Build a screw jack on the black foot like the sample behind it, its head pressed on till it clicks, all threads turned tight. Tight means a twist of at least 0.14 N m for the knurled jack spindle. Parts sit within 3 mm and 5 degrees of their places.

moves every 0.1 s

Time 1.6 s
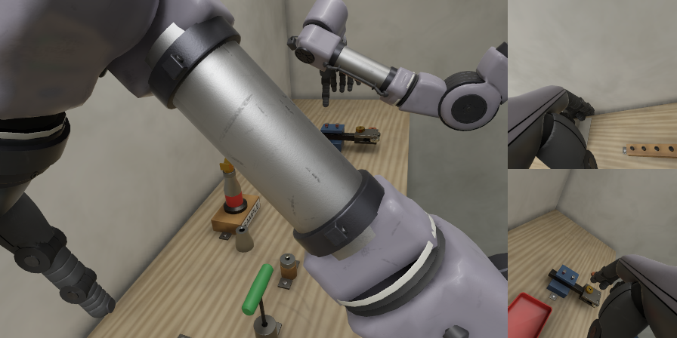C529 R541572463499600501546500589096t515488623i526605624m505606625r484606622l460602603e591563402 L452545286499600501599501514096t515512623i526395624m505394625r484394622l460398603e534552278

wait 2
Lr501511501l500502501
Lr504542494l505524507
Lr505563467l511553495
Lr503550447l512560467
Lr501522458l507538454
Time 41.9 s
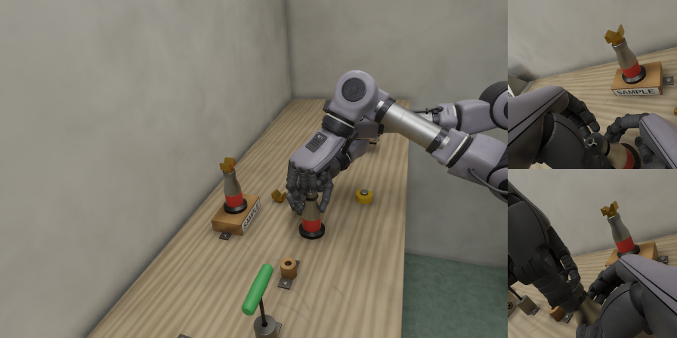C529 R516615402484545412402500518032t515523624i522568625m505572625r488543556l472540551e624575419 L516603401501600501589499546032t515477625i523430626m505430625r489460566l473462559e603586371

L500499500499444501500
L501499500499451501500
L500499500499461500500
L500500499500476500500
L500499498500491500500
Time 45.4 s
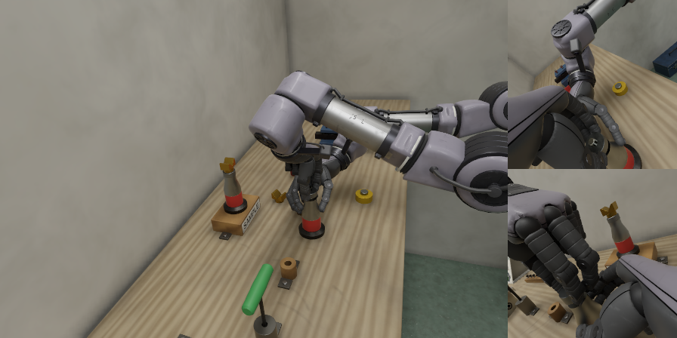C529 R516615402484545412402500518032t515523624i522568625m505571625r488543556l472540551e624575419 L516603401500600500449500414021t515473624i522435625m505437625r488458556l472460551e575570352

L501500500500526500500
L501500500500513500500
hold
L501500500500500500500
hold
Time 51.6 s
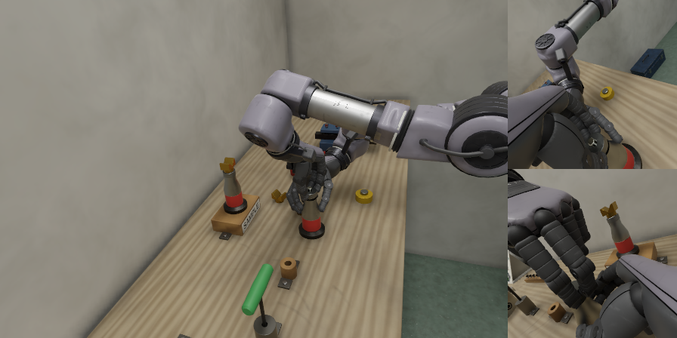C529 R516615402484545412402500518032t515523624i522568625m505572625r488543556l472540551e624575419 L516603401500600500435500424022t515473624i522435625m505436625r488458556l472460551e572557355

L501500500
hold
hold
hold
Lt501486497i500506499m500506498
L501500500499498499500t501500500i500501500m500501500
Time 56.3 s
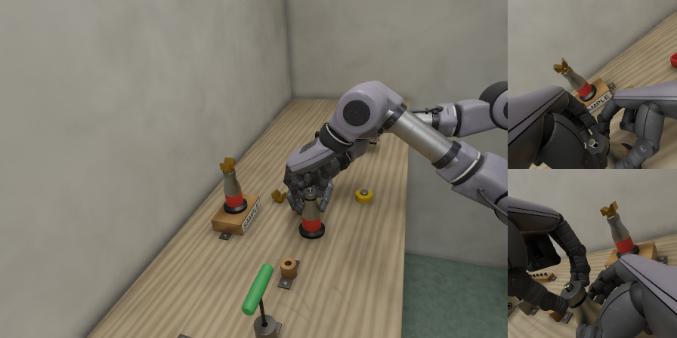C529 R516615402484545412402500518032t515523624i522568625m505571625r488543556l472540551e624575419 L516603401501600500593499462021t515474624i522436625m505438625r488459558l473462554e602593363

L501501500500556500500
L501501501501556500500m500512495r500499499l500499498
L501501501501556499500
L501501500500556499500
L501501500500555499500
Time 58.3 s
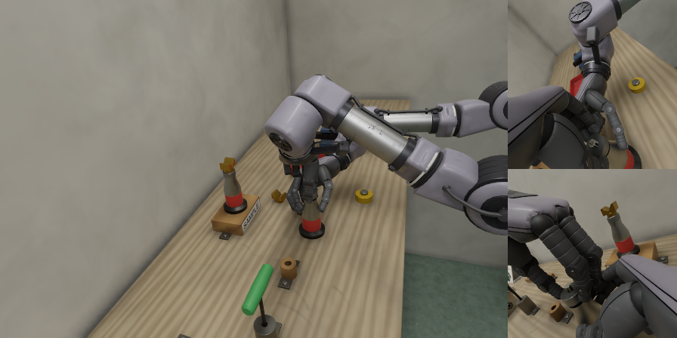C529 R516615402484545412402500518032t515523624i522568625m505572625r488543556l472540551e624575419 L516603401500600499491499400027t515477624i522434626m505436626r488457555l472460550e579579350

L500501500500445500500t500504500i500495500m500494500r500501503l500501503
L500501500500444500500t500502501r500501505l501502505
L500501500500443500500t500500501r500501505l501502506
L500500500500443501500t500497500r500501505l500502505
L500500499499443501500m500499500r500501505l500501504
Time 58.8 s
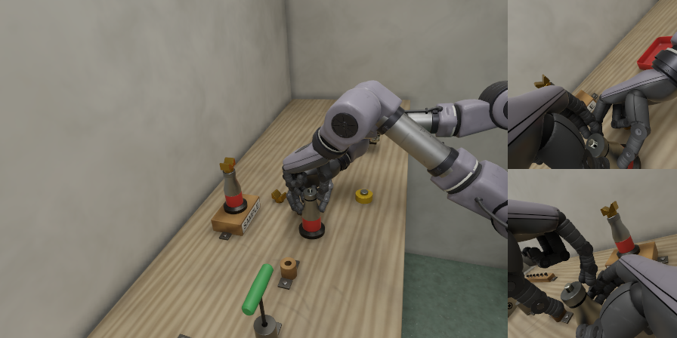C529 R516615402484545412402500518032t515523624i522568625m505572625r488543556l472540551e624575419 L516603401501600501582500443033t515478624i523429626m505430626r488458562l473462557e598594357

L501501500499443500500r500501504
L500501500498444500500r500501503
L500500500498444500500
L501500500498443500500r500501501
L501500501499444500500
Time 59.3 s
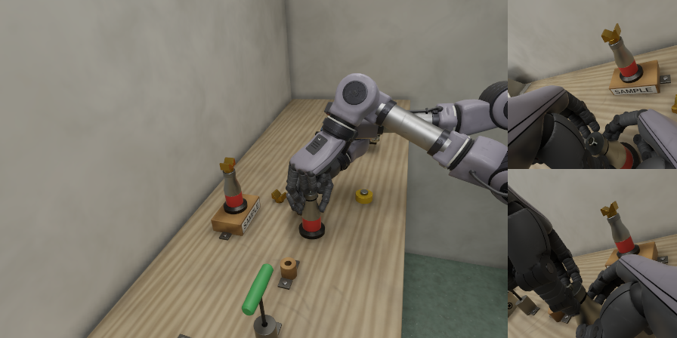C529 R516615402484545412402500518032t515523624i522568625m505572625r488543556l472540551e624575419 L516604401501600501594499534032t515477624i523429626m505429626r489460566l473463559e604587370

L500499501499444500500
L500499500499450500500
L500499499499460500500
L501500499499475500500
L501499499499489500500
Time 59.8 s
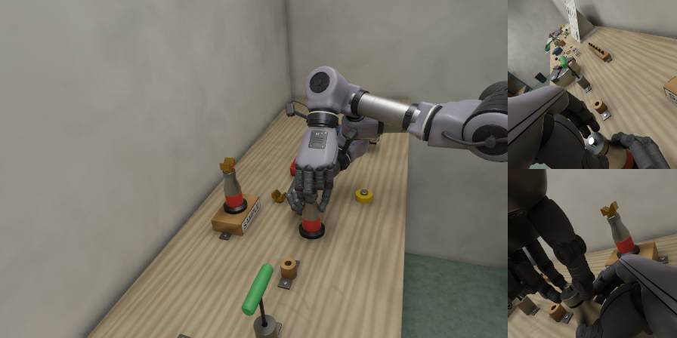C529 R516615402484545412402500518032t515523624i522568625m505571625r488543556l472540551e624575419 L516603401500600500539500592032t515477624i523429626m505429626r489460566l473463559e592565376

hold
hold
Lt500501501i500501500m500501500
L500501500t500497501i500505500m500504500
Lt500495500i499506500m500506500
Lt500493500i499506500m500506500
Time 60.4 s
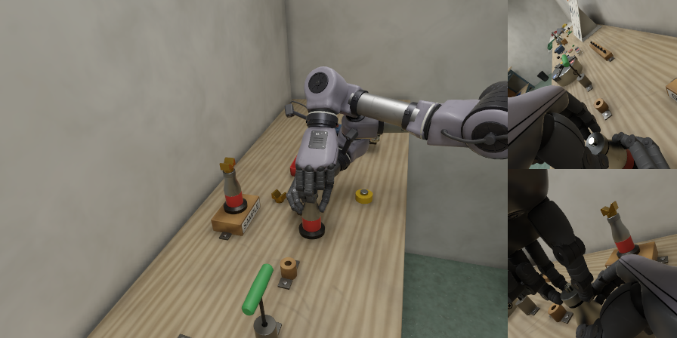C529 R516615402484545412402500518032t515523624i522568625m505572625r488543556l472540551e624575419 L516604401500600500538500592026t515475625i522433626m505434626r489460566l473463559e591564376

L500500499t500494500i500502500m500506500
L500500499500501500500t500498499i500503499m500501499
Lt501487496i499508497m500505497r500500499l500500499
Lt502476492i499512496m500510495r500500497l500500498
L500500500500503500500t503469489i499515495m500513495l500500497
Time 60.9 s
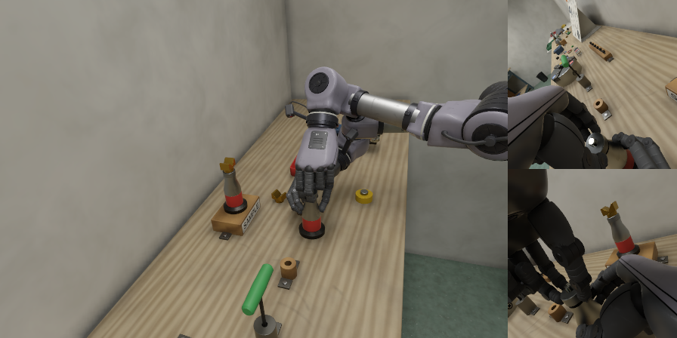C529 R516615402484545412402500518032t515523624i522568625m505572625r488543556l472540551e624575419 L516604400500600500540500592022t515473624i522435625m505436625r489460564l473463558e592564376

L500500501501514500500t503471489r500500497
L500500500501527500500i499515495m500512495r500500497l500500498
L500500500500541500500l500500498
L500500500500551500500r500500497l500500498
L500500500500555500500
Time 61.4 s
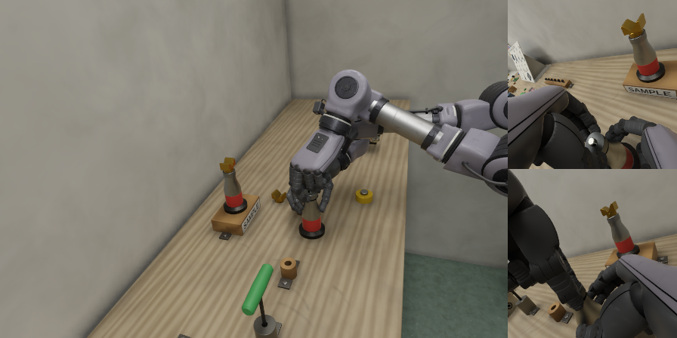C529 R516615402484545412402500518032t515523624i522568625m505572625r488543556l472540551e624575419 L516604401501600501589499546021t515472624i522435625m505436625r489460560l473463554e601582372

L500500500500557501500r500499497l500499498
L500500500500556501500
Rt503531489i499483495 L500500500500556500500
L499500501500557500500r500499498l500499499
L500500501500556500500
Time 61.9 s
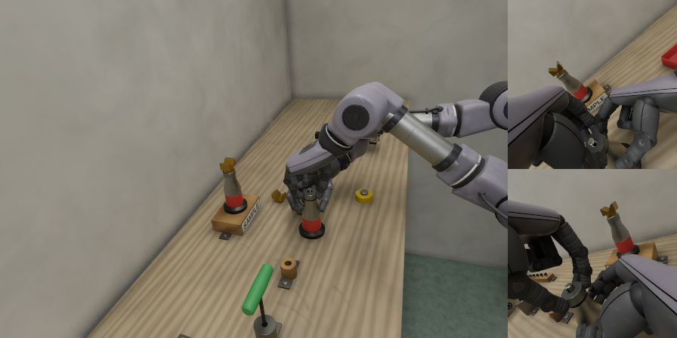C529 R516615402484545412402500518032t515524624i522568625m505572625r488543556l472540551e624575419 L516604401500600500584500446021t515473624i522435625m505437625r488459557l473461552e602594362

L500500501500557499500
L500500500500557499500r500499499l500499499
L500500500500557499500
L501500500500556499500
L501500500500555498500
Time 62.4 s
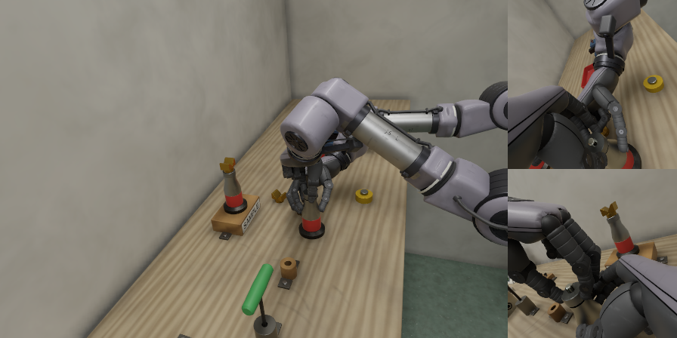C529 R516615402484545412402500518032t515523624i522568625m505572625r488543556l472540551e624575419 L516604401499600499494499400021t515473624i522435625m505437625r488457555l472460551e584585350

L501500500500551498500
L501500500501543499500
L501500500501534499500
L501499500500524499500
L502499500499511500500
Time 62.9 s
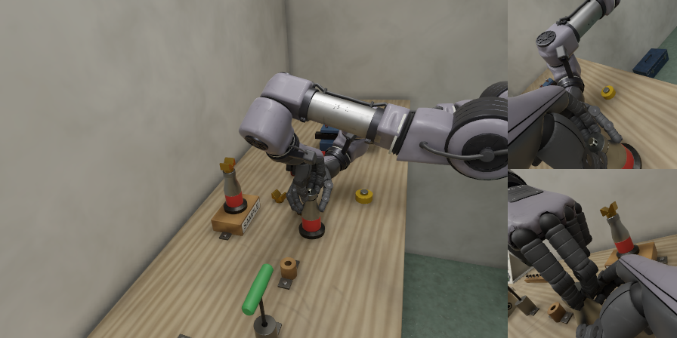C529 R516615402484545412402500518032t515523624i522568625m505572625r488543556l472540551e624575419 L516604401500600500435501424021t515473624i522435625m505437625r488457555l472460551e572558354

hold
hold
hold
Lt502484496i499508498m500507498
L500500500499497500500t500498500i500501500m500501500
L500500500499488500500t500501500i500499500m500499500
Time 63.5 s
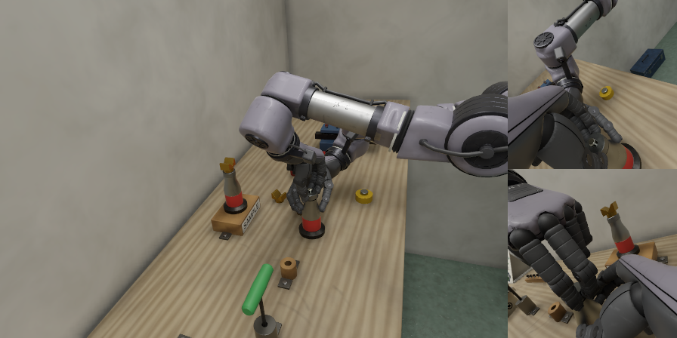C529 R516615402484545412402500518032t515523624i522568625m505572625r488543556l472540551e624575419 L516604401500600500436500423023t515474625i522435625m505436625r488457555l472460551e572558355

L500500500500478500500
L500500499500467500500t500500499i500499500m500499500
L500501499500456499500i500499500m500498500
L501501500500448500500t501503500i500495500m500495500
L501501500500445500500t501504500
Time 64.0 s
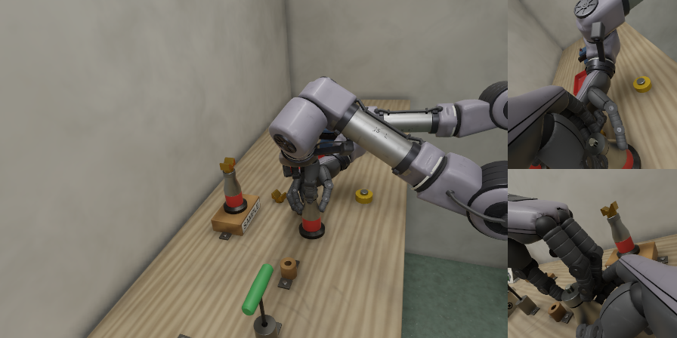C529 R516615402484545412402500518032t515524624i522568625m505572625r488543556l472540551e624575419 L516604401500600500499500400028t515476624i522432625m505433625r488457555l472460551e582584350

L500500500500445500500i500498500
L499501500500445500500t500501500r500502504l500501503
L499501500499444500500t500498500m500499500r500503506l500501504
L500500500499443500500r500503507l500501504
L500500500499443501500r500501506l500501505
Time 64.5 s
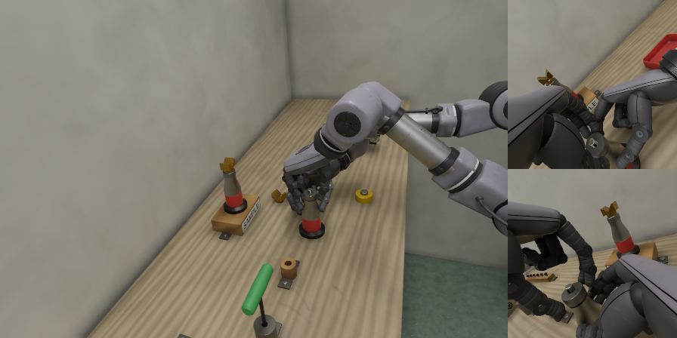C529 R516615402484545412402500518032t515524624i522568625m505572625r488543556l472540551e624575419 L516604401501600501586499449032t515478624i523430625m505430625r489460561l473461555e600594360

L501501500498445501500r500499505
L500500500498444500500r500499503l500501503
L500499500498444500500
L500499500498450500500
L500499500499460501500
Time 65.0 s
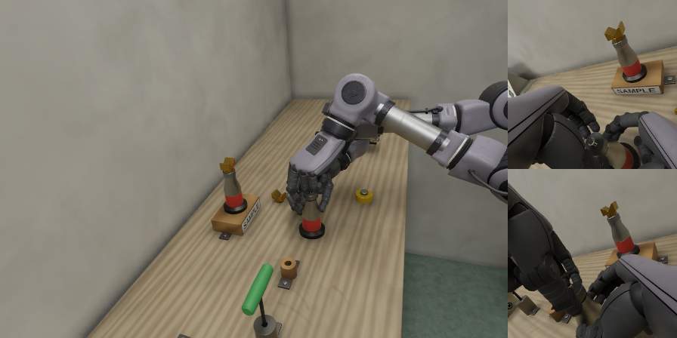C529 R516615402484545412402500518032t515523624i522568625m505572625r488543556l472540551e624575419 L516604401501600501592499538032t515477624i523430625m505430625r489460566l473462559e603585371

L500499500499473501500
L501500500499488500500
hold
hold
Lt500499500i500502500m500502500
Lt500496500i500505500m500505500
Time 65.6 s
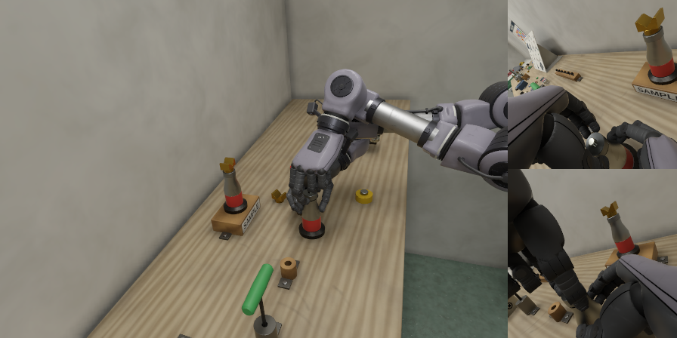C529 R516615402484545412402500518032t515524624i522568625m505572625r488543556l472540551e624575419 L516604401500600500575500567031t515477624i522431625m505430625r489460566l473462559e600580373

L500500500500501500500i500505500
Lt500496500i499505500m500505500
Lt500501500i500501500m500505500
Lm500502500
L501500500500501500500t500489498i499507498m500504498r500500499
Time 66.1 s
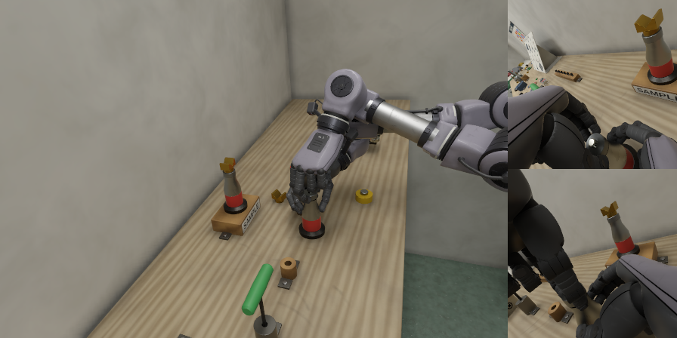C529 R516615402484545412402500518032t515523624i522568625m505572625r488543556l472540551e624575419 L516604400499600500575500566026t515476624i522434626m505436626r489460566l473462559e600580373

L501500500500503500500t501479495i499511497m500507497r500500497l500500498
L501501500500514499500t501479494i499511497m500509496
L500501500500527499500i499513496m500510496r500500497l500500497
L500501500500541500500t502480494r500500497
L500501500500551500500t502477493i499514496m500512495l500500498
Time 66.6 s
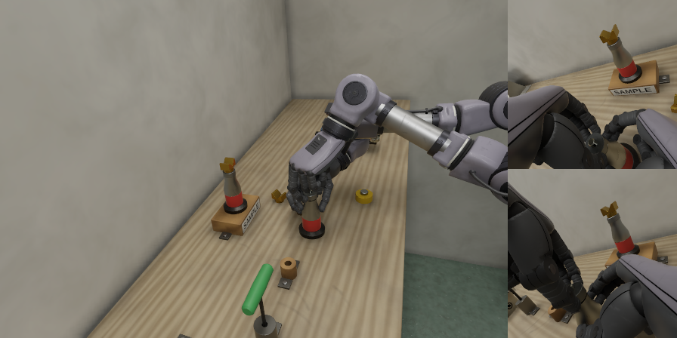C529 R516615402484545412402500518032t515524624i522568625m505572625r488543556l472540551e624575419 L516604401500600500597500524022t515473624i522435625m505436625r489460561l473462556e604587371

L501501500500555500500t503474491i499515495m500513494r500500497l500500498
L500501500500556500500t503472490i499516495l500500498
L501501500500555500500r500499497l500499498
L501501500500555500500l500499498
L500501500500556499500r500499498l500499498
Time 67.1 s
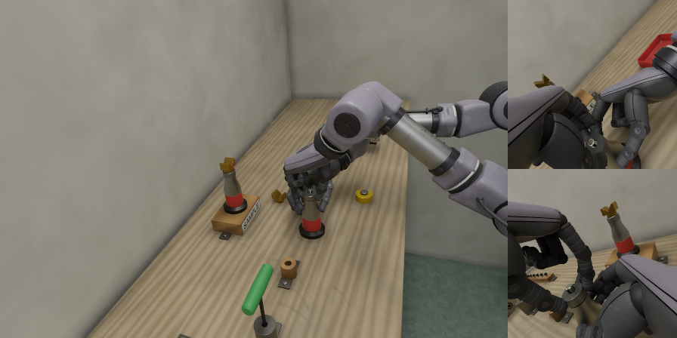C529 R516615402484545412402500518032t515523624i522568625m505572625r488543556l472540551e624575419 L516604401500600499569500428021t515473624i522436625m505437625r488459557l473462553e599594358

L500501500500555499500
L501501500501556499500
L501501500501556499500t504472490r500499499l500499499
L500500500500555499500
L501500500500553499500
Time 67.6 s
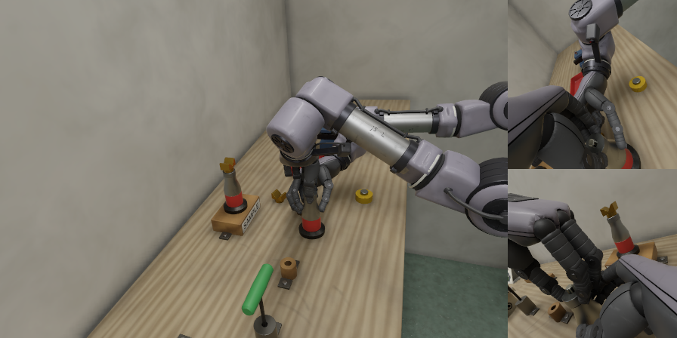C529 R516615402484545412402500518032t515523624i522568625m505572625r488543556l472540551e624575419 L516604401500600499473499404021t515473624i522436626m505437625r488458556l472460551e580580350

L501500500501543499500
L500500500500532499500
L501500500500522500500
L501500500500510500500
hold
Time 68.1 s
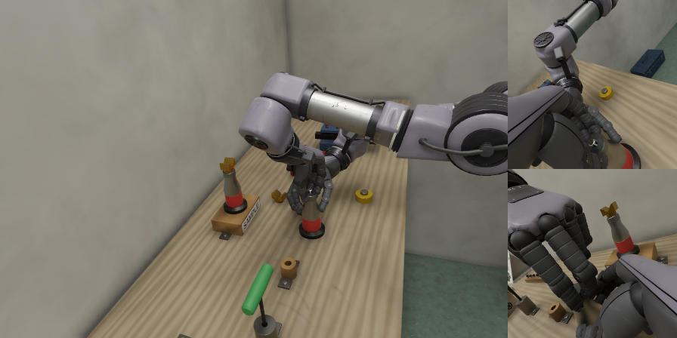C529 R516615402484545412402500518032t515523624i522568625m505572625r488543556l472540551e624575419 L517604401501600500435500424021t515473624i522436626m505437625r488458556l472460551e571556355

L501500500
hold
hold
Lt501485496i499508498m500506498
L501500500500498500500t501500500i500501500m500501500
L500500500500488500500t500501500i500499500m500499500
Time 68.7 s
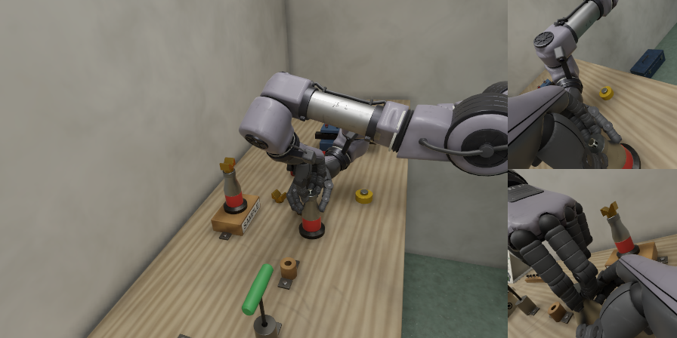C529 R516615402484545412402500518032t515523624i522568625m505572625r488543556l472540551e624575419 L517604401500600500436500423023t515475625i522436626m505437625r488458556l472460551e572557355

L500501500500478500500
L500501499500468500500t500499500i500499500m500499500
L500501500500458500500t501500500i500499500m500499500
L500501500500451500500t501504500i501495500m500495500r500500501
L500501500500447500500t500503500i501494500m500495500r500502505l500501504
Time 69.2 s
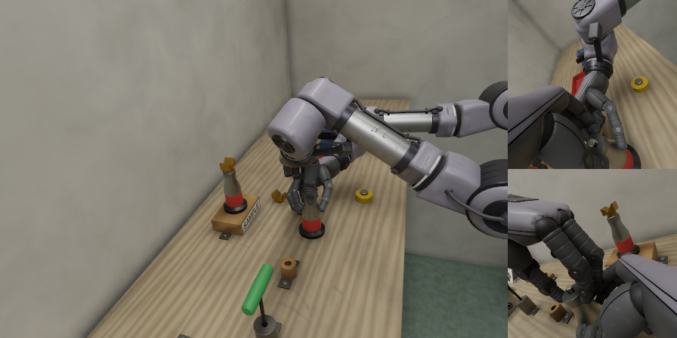C529 R516615402484545412402500518032t515524624i522568625m505572625r488543556l472540551e624575419 L516604401500600500496500400028t515477625i522433626m505434625r488458556l472460551e582583350

L500500500500446500500t500501500i500496500r500503506l501502505
L500500500500446501500t500498500r500502506l500502506
L500500500500446501500r500500505l500501505
L500500500499447500500r500500504
L500500500499447500500i500501500
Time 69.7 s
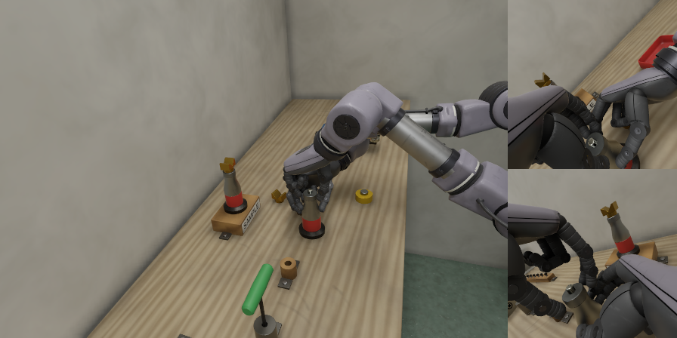C529 R516615402484545412402500518032t515524624i522568625m505572625r488543556l472540551e624575419 L516604401501600501577500436032t516477625i523429626m505430625r489460564l473463558e600594359

L500500500499447500500
L500500500498446500500
L500500500498446500500
L500500501498451501500
L500499500498460501500
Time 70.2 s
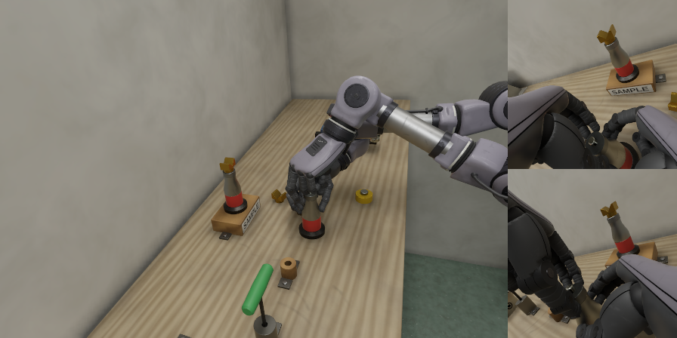C529 R516615402484545412402500518032t515524624i522568625m505572625r488543556l472540551e624575419 L516604401500600501593499537032t516477625i523430626m505430625r489460566l473463559e604587371

L500499500499473500500
L500500500500487500500
hold
hold
hold
Lt499496500i499506500m500503500
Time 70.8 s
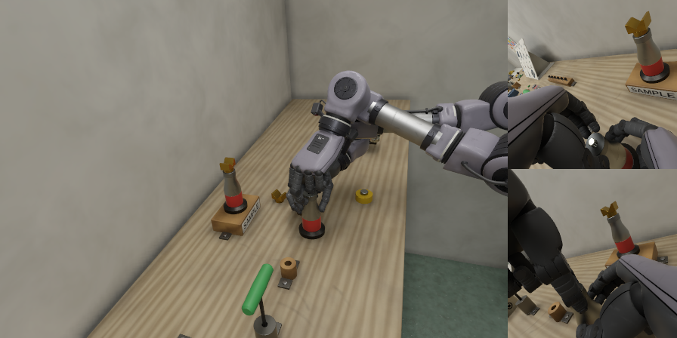C529 R516615402484545412402500518032t515524624i522568625m505572625r488543556l472540551e624575419 L516604401500600500581500559031t516477625i523430626m505430625r489460566l473463559e601582373

L501500500500501500500t499494500i499507500m500505500
Li499507499m500505500
Lt500499499i500503499m500505500
Lm500505500
L500501499500501500500t501487497i499508498m500504498
Lt502476493i499512496m500508496r500500497l500500498
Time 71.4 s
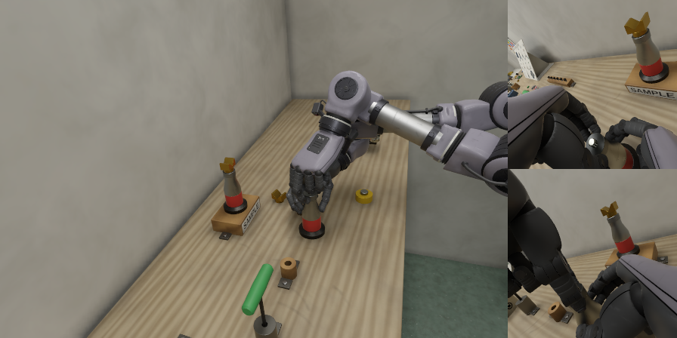C529 R516615402484545412402500518032t515524624i522568625m505572625r488543556l472540551e624575419 L516604400500600500582500558024t515475624i522435626m505436626r489460566l473463559e601582372

L501500500500503500500t502472491i499514496m500509495
L501500500500514500500t502477494i499512497m500507497r500500497l500500497
L500500500500526499500r500500497
L500500500500536499500t502479494m500508497l500500498
Rt503530490i499483495m499486495 L500501500500543500500i499513496r500500497l500500498
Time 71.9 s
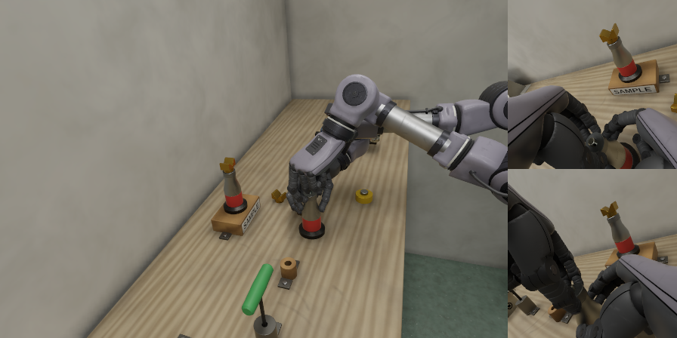C529 R516615402484545412402500518032t515524624i522568625m505572625r488543556l472540551e624575419 L516604401501600500597499525022t515473625i522435626m505436625r489460561l473463556e605588370

L500501500500545501500t503476492i499514495m500510496r500499497l500500498
L500501500500545500500t503473491i499515495m500511496l500499498
L500501500500546500500t503470489i499516495m500512495r500499498l500499498
L500500500500545500500r500499498l500499498
L501501500500547500500
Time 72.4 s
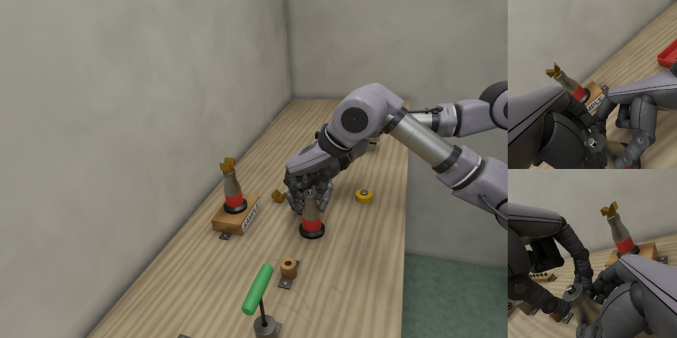C529 R516615402484545412402500518032t515524624i522568625m505572625r488543556l472540551e624575419 L516604401500600500583500445021t514472625i522435626m505436625r488459557l473461552e601594360

L500501500500547499500r500499499l500499499
L500500500500542499500
L501500500501536499500
L501500500501529499500
L501500500500521500500
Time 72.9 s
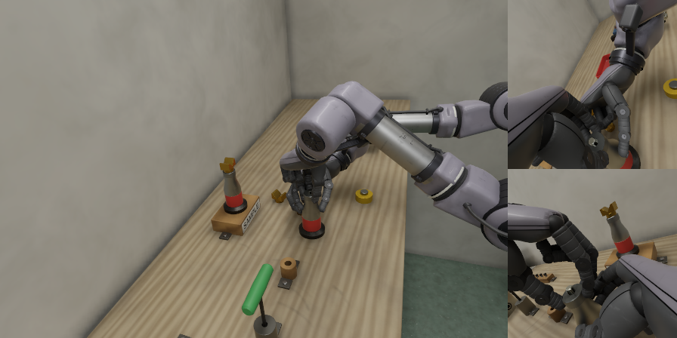C529 R516615402484545412402500519032t516523624i522567625m505570624r488543556l472540551e625575419 L516604401500600500525500403021t517472625i522435626m505437625r488458556l472461551e587589350

L501500501500511500500t500471489i499518494r500499500l500499499
Rt501532489i499485496m499489497
hold
hold
Lt498471489m500510495
L501500500500505499500
